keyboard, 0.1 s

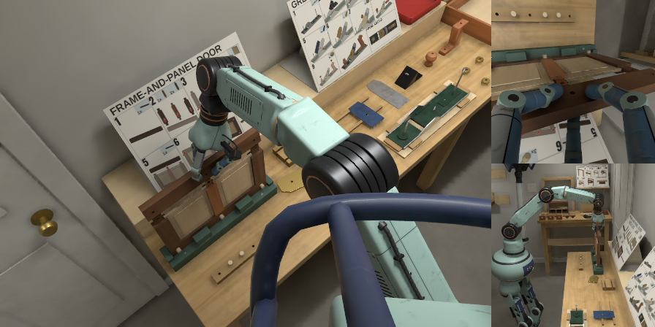R -172 753 502, -28 93 -26, -95 -31 -9, 29, tips 0 -23 146, 20 15 146, -17 11 150. Base. Camera 1890, -8 82 56, 100 10 0

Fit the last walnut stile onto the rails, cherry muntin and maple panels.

> d1 i1 j1 x15
